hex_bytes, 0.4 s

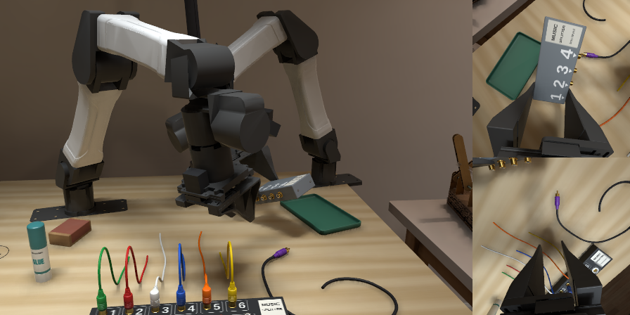R 8 282 616, 15 98 11, 80 -6 -60, 34. L 59 299 785, 51 81 -28, -70 20 -69, 55. Camera 385, 0 30 96, 100 0 0

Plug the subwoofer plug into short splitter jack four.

A769AEA6F7E489BA588A87A28357D37C885389F67F
